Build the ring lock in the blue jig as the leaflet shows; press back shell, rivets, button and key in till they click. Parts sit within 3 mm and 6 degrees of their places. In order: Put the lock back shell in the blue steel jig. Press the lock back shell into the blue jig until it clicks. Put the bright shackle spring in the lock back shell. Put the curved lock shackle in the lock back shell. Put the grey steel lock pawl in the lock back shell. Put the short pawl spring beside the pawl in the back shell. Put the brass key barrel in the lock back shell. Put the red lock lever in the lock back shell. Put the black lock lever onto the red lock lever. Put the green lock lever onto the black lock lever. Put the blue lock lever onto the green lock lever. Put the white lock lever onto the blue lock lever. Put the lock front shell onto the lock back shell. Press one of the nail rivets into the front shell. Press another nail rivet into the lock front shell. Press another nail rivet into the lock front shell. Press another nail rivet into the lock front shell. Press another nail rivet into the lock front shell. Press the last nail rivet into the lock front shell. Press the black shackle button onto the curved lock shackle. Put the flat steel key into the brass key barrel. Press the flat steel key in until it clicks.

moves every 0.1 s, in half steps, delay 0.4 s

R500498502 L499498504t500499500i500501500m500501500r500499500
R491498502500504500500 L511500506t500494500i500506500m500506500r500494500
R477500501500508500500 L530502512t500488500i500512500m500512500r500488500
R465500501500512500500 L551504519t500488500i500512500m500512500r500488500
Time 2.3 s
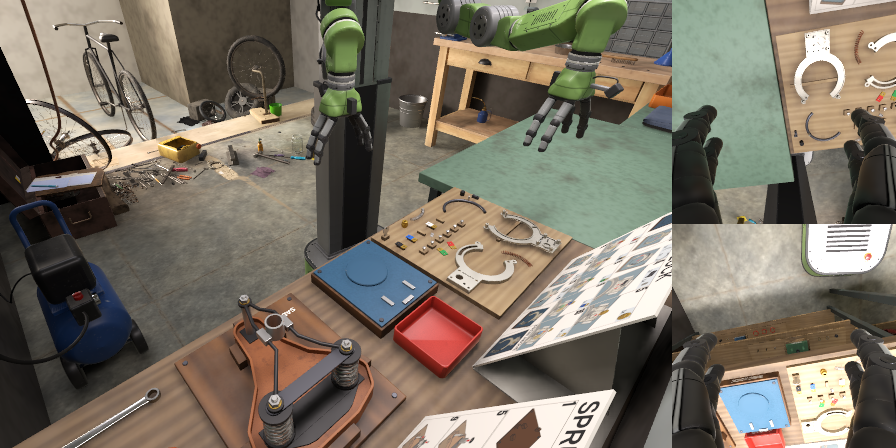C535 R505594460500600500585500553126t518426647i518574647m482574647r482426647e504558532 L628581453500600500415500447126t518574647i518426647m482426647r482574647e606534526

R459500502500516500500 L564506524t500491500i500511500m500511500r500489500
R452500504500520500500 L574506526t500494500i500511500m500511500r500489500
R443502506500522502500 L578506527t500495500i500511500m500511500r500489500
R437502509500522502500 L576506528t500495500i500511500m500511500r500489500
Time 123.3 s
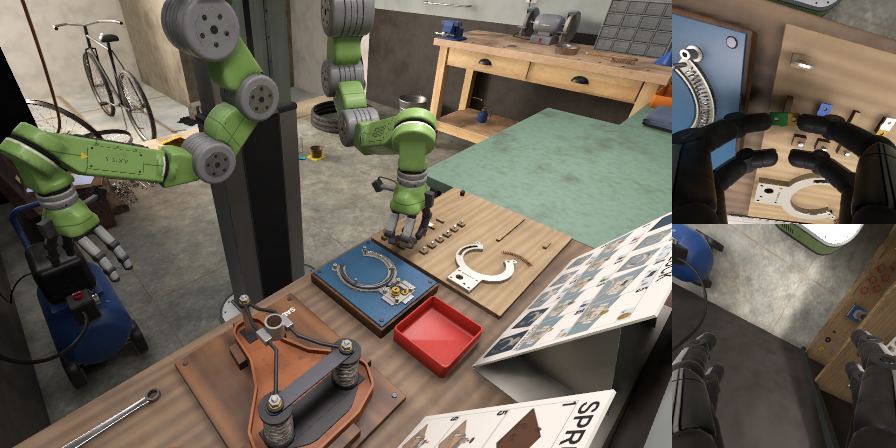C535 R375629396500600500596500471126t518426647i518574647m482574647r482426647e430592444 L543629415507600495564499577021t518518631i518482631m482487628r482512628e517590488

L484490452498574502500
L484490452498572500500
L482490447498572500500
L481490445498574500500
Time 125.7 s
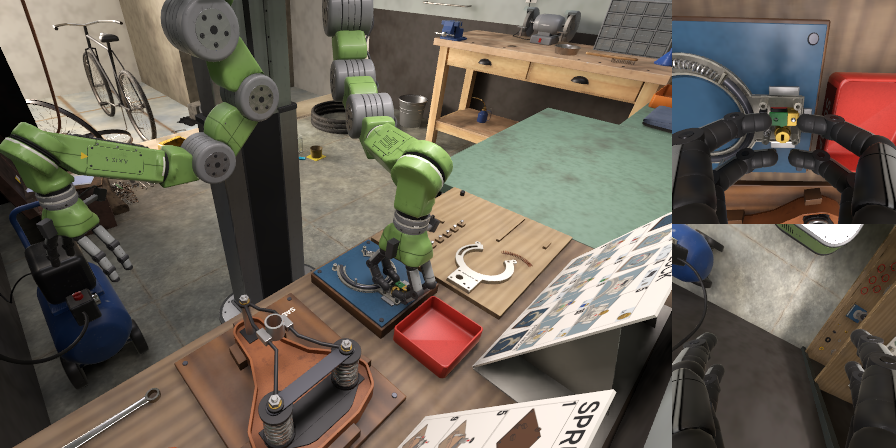C535 R375629396500600501596500471126t518426647i518574647m482574647r482426647e430592444 L531630377494600494567500426021t518518631i518481631m482487628r482512628e520571456

L499498504
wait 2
L501498504
hold
Le501482496
hold
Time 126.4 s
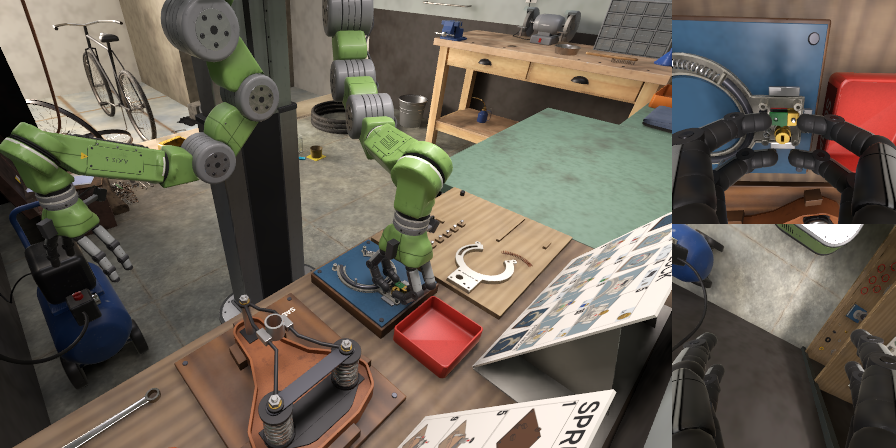C535 R375629396500600501596500471126t518426647i518574647m482574647r482426647e430592444 L531630377494600494567500426021t518518631i518481631m482487628r482512628e520571456

hold
Lt500498499i500503499
Lt501500500i500501500
Lt500501500i500499500m500499500r500501500
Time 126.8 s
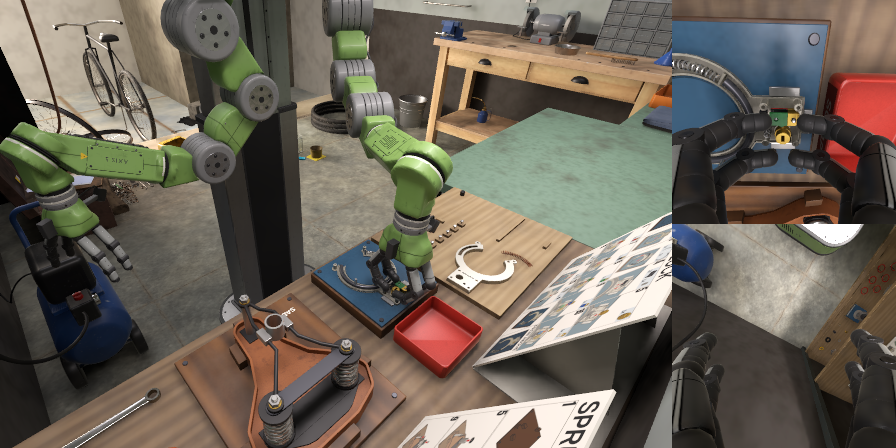C535 R375629396500600501596500471126t518426647i518574647m482574647r482426647e430592444 L531630377494600494567500426021t518518631i518481631m482487628r482512628e520571457

Lt500502500i500498500m500498500r500502500
Lt499503500i500497500m500497500r500503500
Lt500502500m500494501r500507501
Li500499500m500494502r500506502
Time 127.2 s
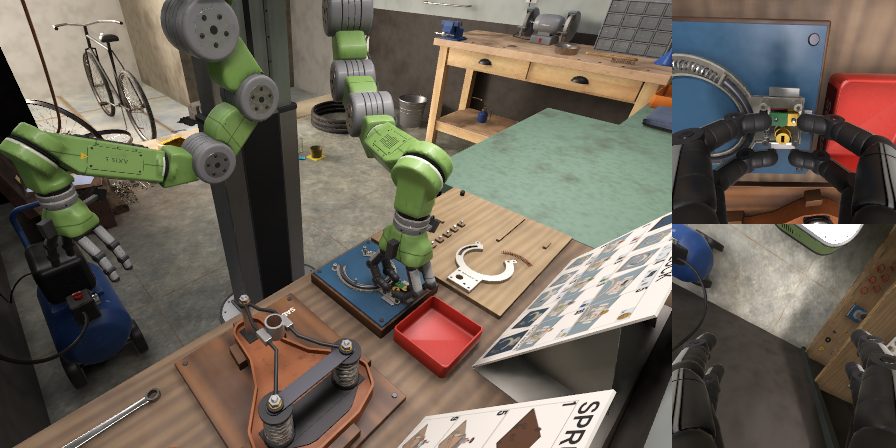C535 R375629396500600501596500471126t518426647i518574647m482574647r482426647e430592444 L531630377494600494567500426021t519518631i518481631m482487628r482512628e520570457

Lr500505502
L500498502m500497501r500503501
hold
L501490506
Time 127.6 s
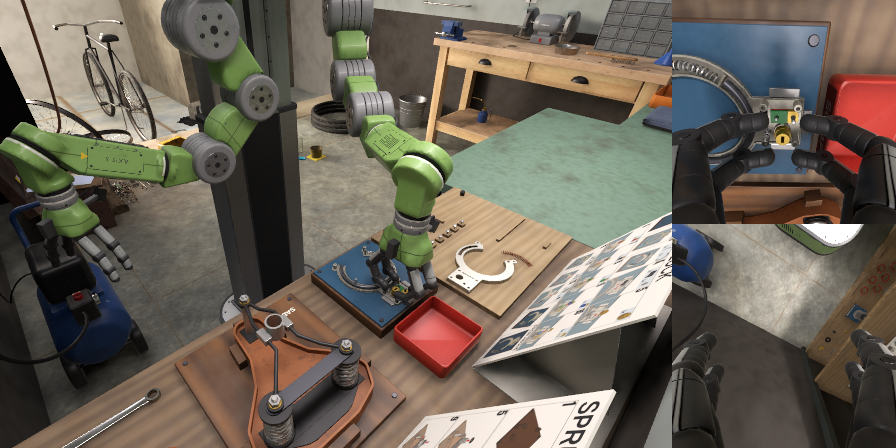C535 R375629396500600501596500471126t518426647i518574647m482574647r482426647e430592444 L531630377494600494567500426026t518521631i518479631m482483629r482517629e520570457

L502476511
L510472529502500498500
L521480557505498497500
L530490582505496495500
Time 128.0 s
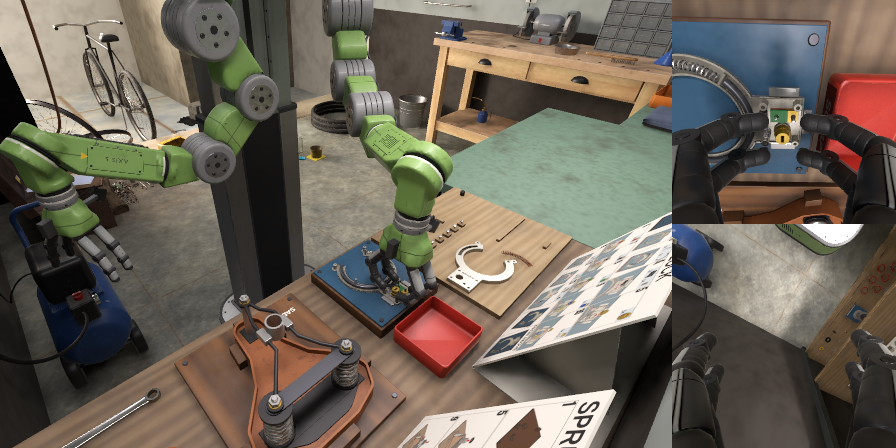C535 R375629396500600501596500471126t518426647i518574647m482574647r482426647e430592444 L531629377494600494567500426026t518521631i518479631m482479630r482520630e520570457

L533498597505494495500
L536502602508494493500
L537504604510494492500
L536504602510494492500
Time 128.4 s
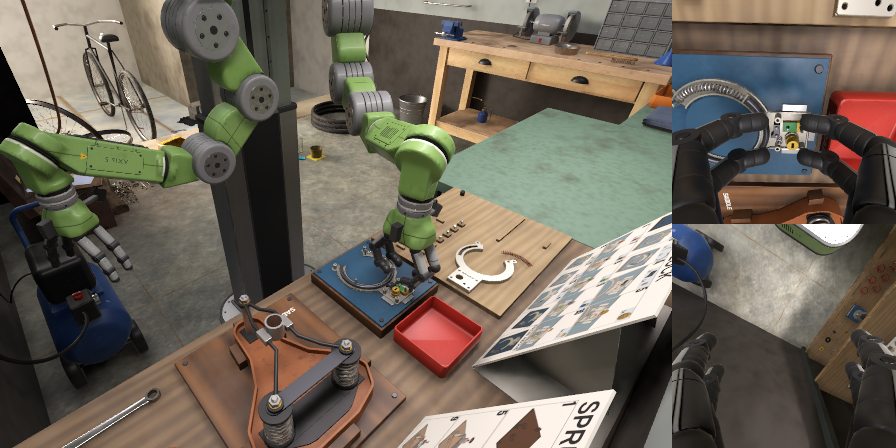C535 R375629396500600501596500471126t518426647i518574647m482574647r482426647e430592444 L534625385496600495568500426026t518521631i518479631m482479630r482521630e521571462

L536506600509494494500
L534506593509494494500
L530510582509496496500
L523518564507498497500
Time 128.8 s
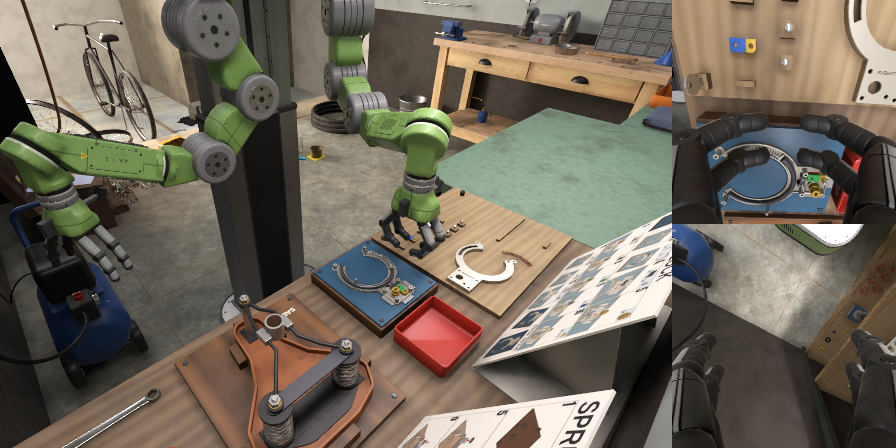C535 R375629396500600501596500471126t518426647i518574647m482574647r482426647e430592444 L542625407501600499571499430026t518521631i518479631m482479630r482521630e520577478

L516526542505498497500
L508524522
hold
hold
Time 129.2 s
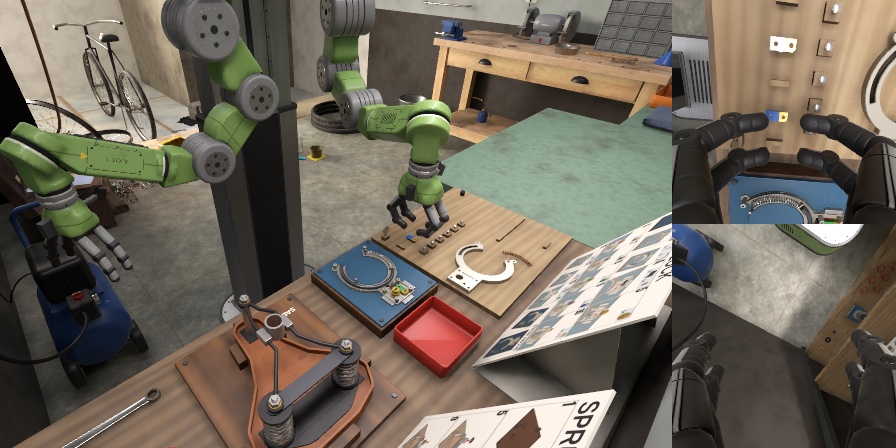C535 R375629396500600501596500471126t518426647i518574647m482574647r482426647e429592444 L549627426504600504573499432026t518521631i518479631m482479630r482521630e518579492

hold
L501504504502500500500t500501500i500499500m500499501r500501501
L501508504
L502510502m500499500r500501500
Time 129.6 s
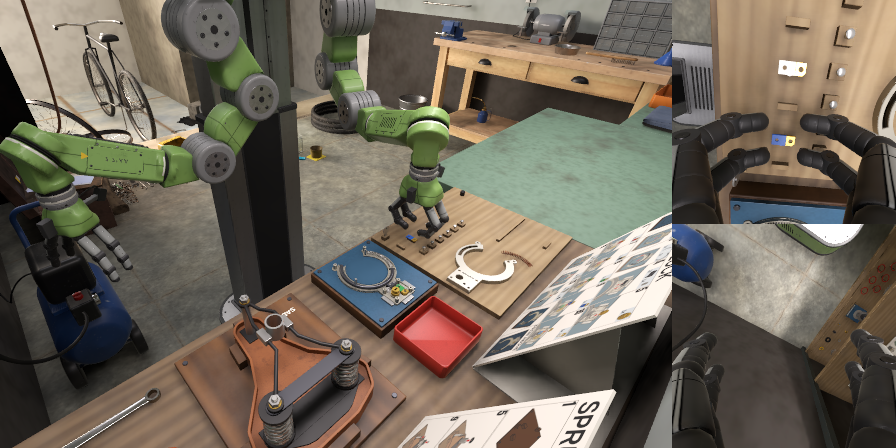C535 R375629396500600501596500471126t518426647i518574647m482574647r482426647e430592444 L551631430506600505574499433026t518521631i518479631m482479630r482521630e518581496

L502512502
L500514502
L500514502
L500510502500500498500
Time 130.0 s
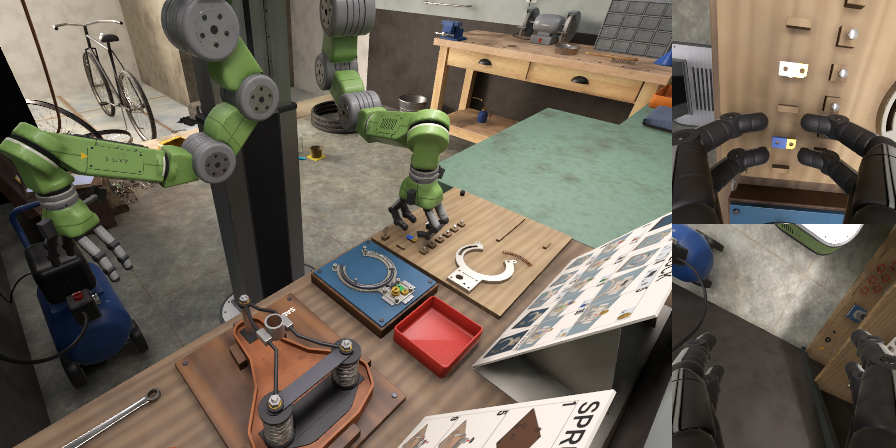C535 R375629396500600500596500471126t518426647i518574647m482574647r482426647e430592444 L551632430506600507574500433027t518522631i518478631m482479631r482521631e518582496

L500506502
hold
hold
hold
